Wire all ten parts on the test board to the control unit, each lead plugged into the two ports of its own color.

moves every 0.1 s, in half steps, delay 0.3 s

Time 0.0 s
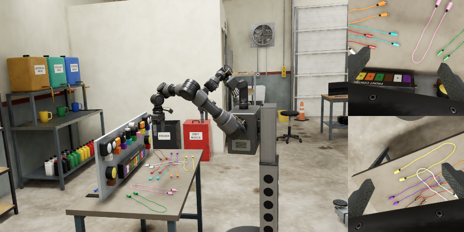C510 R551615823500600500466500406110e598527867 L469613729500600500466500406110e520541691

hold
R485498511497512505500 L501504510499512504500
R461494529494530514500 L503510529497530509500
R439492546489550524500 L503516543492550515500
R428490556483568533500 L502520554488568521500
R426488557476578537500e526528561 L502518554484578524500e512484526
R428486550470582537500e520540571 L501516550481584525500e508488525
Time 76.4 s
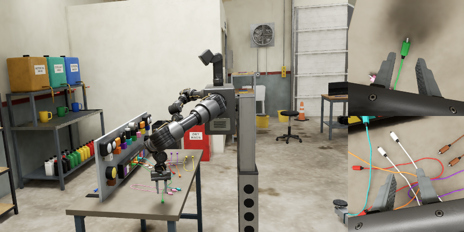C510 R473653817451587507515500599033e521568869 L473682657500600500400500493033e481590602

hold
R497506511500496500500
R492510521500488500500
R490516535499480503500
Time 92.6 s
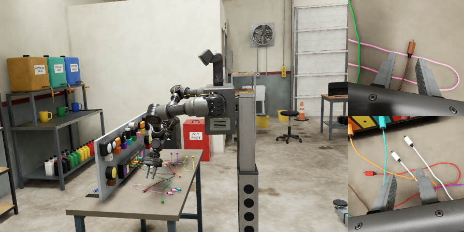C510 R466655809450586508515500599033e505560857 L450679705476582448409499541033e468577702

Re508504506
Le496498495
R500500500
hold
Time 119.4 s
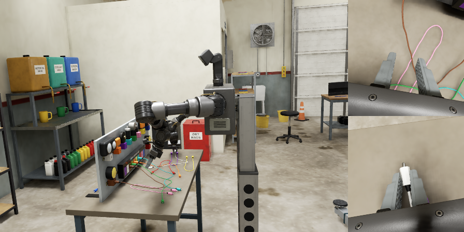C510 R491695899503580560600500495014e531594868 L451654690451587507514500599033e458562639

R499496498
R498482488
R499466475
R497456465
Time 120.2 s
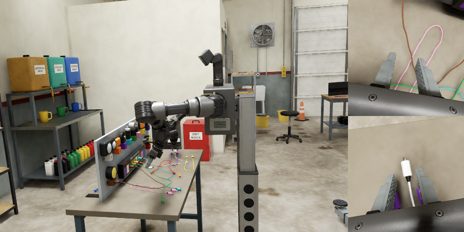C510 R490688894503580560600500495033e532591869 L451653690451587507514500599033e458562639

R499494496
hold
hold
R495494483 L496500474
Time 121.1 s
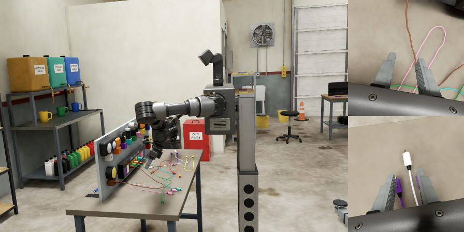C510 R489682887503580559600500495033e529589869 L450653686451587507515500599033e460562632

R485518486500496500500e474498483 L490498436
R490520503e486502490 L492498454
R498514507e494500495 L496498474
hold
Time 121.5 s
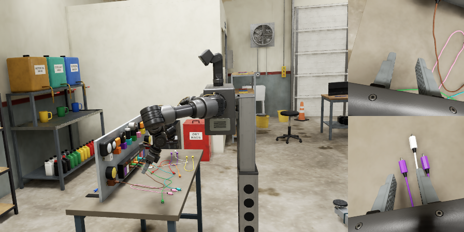C510 R484680878501580560600500499033e520586865 L448654666451587507515500599033e472564606

hold
hold
hold
R498520515500496500494
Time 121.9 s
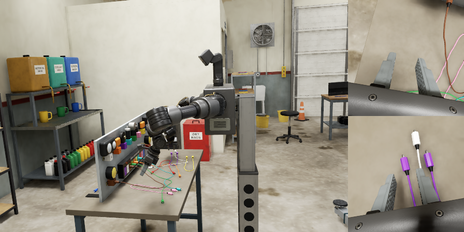C510 R483683878500580560600500500033e518586863 L447653660451587507515500599033e479565598

R498540528500494500500
R501550535500494500500
R498548534500494500500
R498536528
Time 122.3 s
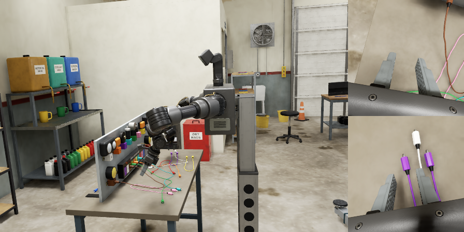C510 R483684879500580560600500501033e519587863 L447653660451587507515500599033e479565598

R500526519
R499512509
R501504502498500501481
L500500500
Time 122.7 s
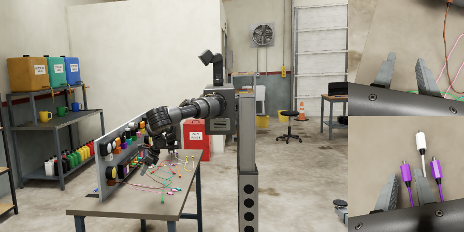C510 R482693885498580560600499504027e520591863 L447653660451587507515500599033e479565598

hold
R500500500
hold
hold
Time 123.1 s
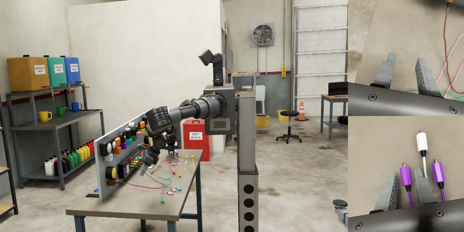C510 R482695886498580560600500504026e521592863 L447653660451587507515500599033e479565598

R500496500
R501468496
R500436487496498499500
R501412456491496499500
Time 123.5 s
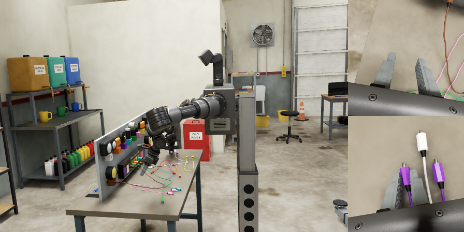C510 R482695886498580560600500504015e521592863 L447653660451587507515500599033e479565598

R501406424489494497500e492436513
R499416391489492497500e460430492
R501430376489492497500e434426470
R502442365488492495500e415420451
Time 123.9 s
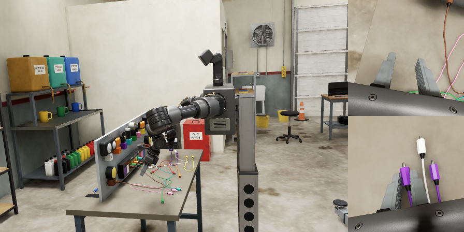C510 R482684883497582557600500506015e523585867 L446653660451587507515500599033e479565598

R502444365488490495500e409414437
R503446365488490495500e411422425
R506446366488490495500e416424413
R505446362488488495500e422428405
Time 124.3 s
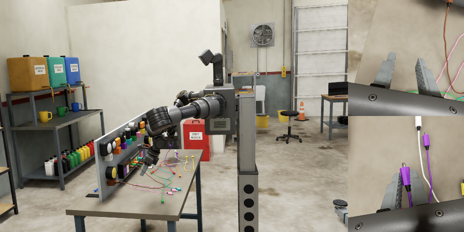C510 R482670860494586550599500512015e513571863 L447654660451587507515500599033e479565598

R503446363490488495500e427430395
R503448363490488495500e438440396
R503446363490488495500e447434391
R503444363491486497500e456428386
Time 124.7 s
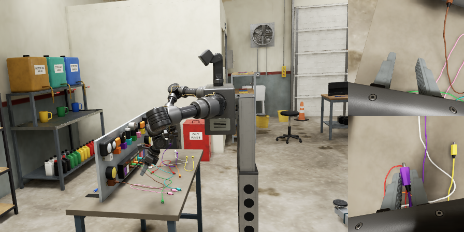C510 R483659834492590543598499519015e496555847 L447653660451587507515500599033e479565598

R505440369491484497500e470430390
R504422381491484497500e489422413
R504402400491486497500e510410440
R501382437492486496500e536394480
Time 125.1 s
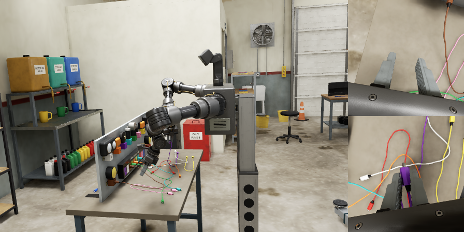C510 R483648807491593536596498528015e485543825 L446654660451587507515500599033e479565598

R501368468492484496500e559386515
R501362497492484496500e586370534
R502358512493484498500e604372543
R502356518495484497500e612388551
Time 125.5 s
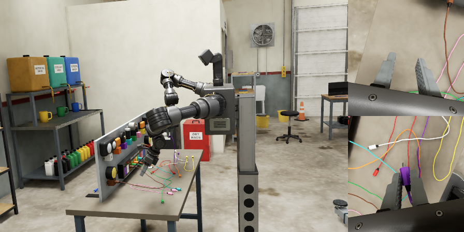C510 R483630787489595530593499538015e486525812 L446654660451587507515500599033e479565598

R502358518495482497500e609414554
R500358519497482499500e607430546
R498360521497484499500e601440533
R498360521497484499500e604440518
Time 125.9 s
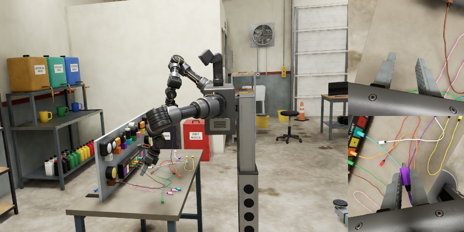C510 R484602788488596525588499548015e505501820 L447653660451587507515500599033e479565598

R500358519497484499500e608436497
R500360519500482500500e600444483
R502360518500482500500e585454475
R500360519501482502500e580456460
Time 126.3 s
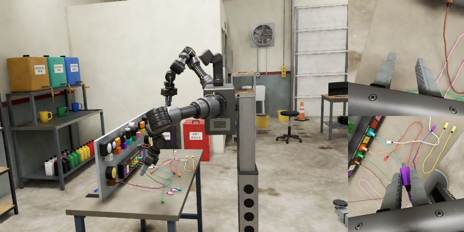C510 R484574792486597521581499558015e526488828 L446653660451587507515500599033e479565598

R498370520501484502500e576454442
R498414515503490501500e551468450
R500464506
hold
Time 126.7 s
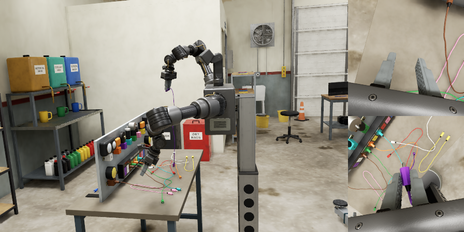C510 R484546796483597517573500568015e545478824 L447653660451587507515500599033e479565598

hold
hold
hold
hold
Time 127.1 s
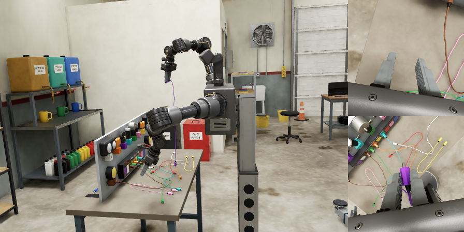C510 R484534797482597518570500571015e552474817 L447653660451587507515500599033e479565598

hold
hold
hold
hold
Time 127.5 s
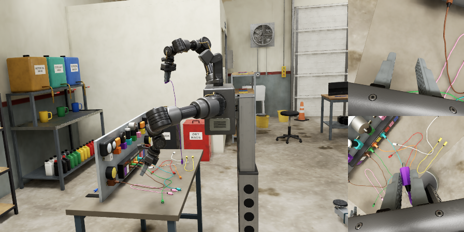C510 R484535798482597518570500571015e551474817 L446653660451587507515500599033e479565598

hold
hold
hold
hold
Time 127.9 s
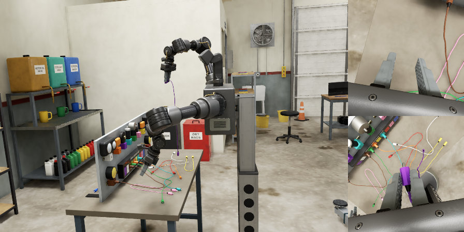C510 R484535797482597518570500571015e551474817 L446653660451587507515500599033e479565598

hold
hold
hold
hold
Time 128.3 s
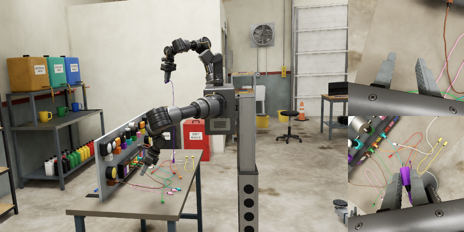C510 R484535797482597518570500571015e551474817 L447653660451587507515500599033e479565598

hold
hold
hold
hold
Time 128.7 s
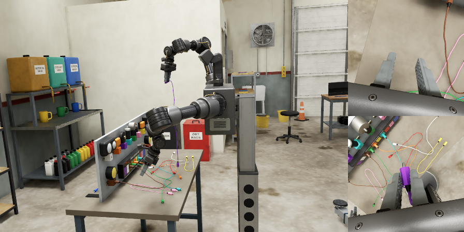C510 R484535798482597518570500571015e551474817 L447653660451587507515500599033e479565598

hold
hold
hold
hold
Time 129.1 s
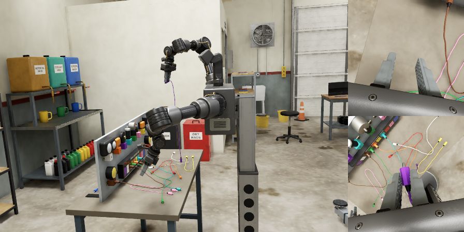C510 R484535797482597518570500571015e551474817 L447653660451587507515500599033e479565598

hold
hold
hold
hold
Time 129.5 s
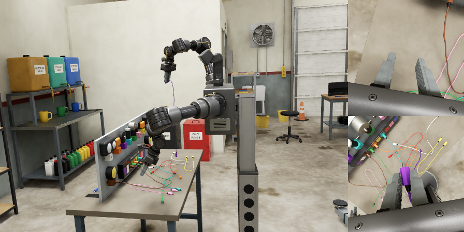C510 R484535797482597518570500571015e551474817 L447653660451587507515500599033e479565598

hold
hold
hold
hold
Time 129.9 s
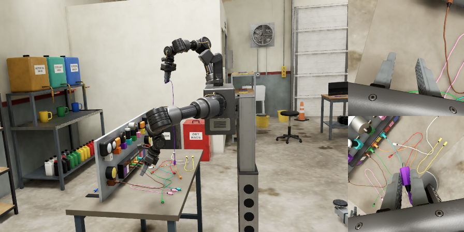C510 R484535797482597518570500571015e551474817 L447653660451587507515500599033e479565598

hold
hold
hold
hold
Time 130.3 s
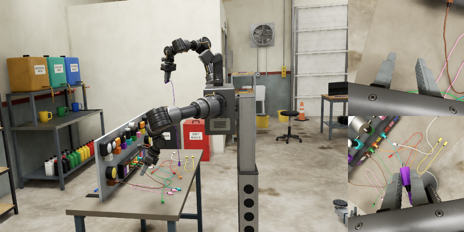C510 R484535797482597518570500571015e551474817 L447653660451587507515500599033e479565598

hold
hold
hold
hold
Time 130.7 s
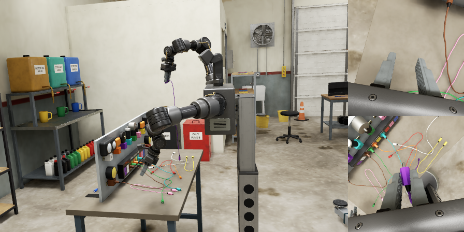C510 R484535797482597518570500571015e551474817 L447653660451587507515500599033e479565598

hold
hold
hold
hold
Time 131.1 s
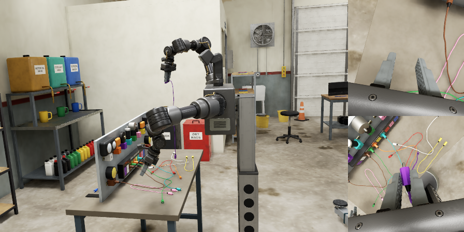C510 R484535797482597518570500571015e551474817 L447653660451587507515500599033e479565598

hold
hold
hold
hold
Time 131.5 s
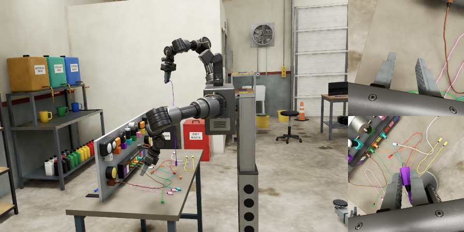C510 R484535797482597518570500571015e551474817 L447653660451587507515500599033e479565598

hold
hold
hold
hold
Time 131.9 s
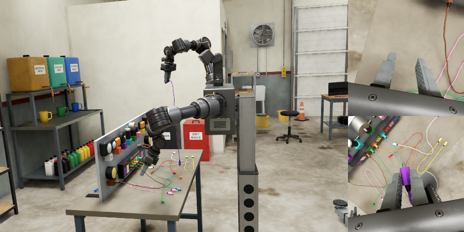C510 R484535797482597518570500571015e551474817 L447653660451587507515500599033e479565598

hold
hold
hold
hold
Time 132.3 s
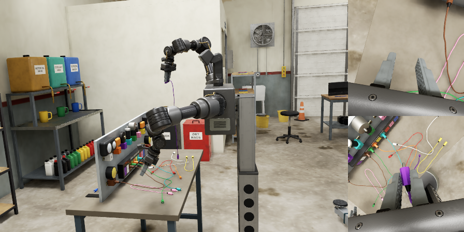C510 R484535797482597518570500571015e551474817 L447653660451587507515500599033e479565598

hold
hold
hold
hold
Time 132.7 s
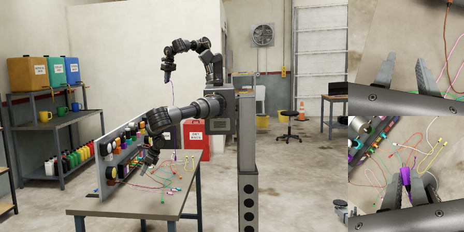C510 R484535797482597518570500571015e551474817 L447653660451587507515500599033e479565598

hold
hold
hold
hold
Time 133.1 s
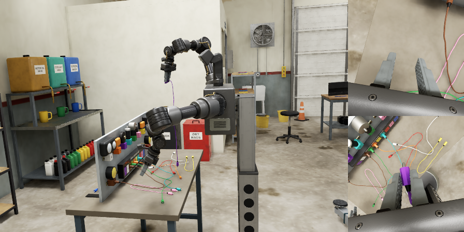C510 R484535797482597518570500571015e551474817 L447653660451587507515500599033e479565598

hold
hold
hold
hold
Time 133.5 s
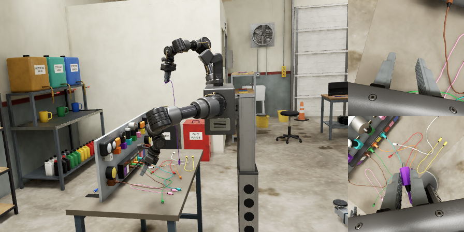C510 R484535797482597518570500571015e551474817 L447653660451587507515500599033e479565598

hold
hold
hold
hold
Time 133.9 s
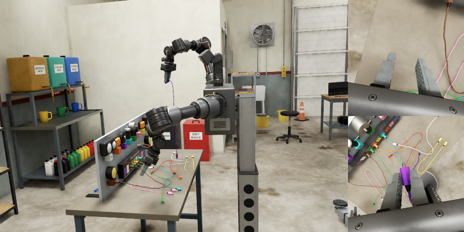C510 R484535797482597518570500571015e551474817 L447653660451587507515500599033e479565598

hold
hold
hold
hold
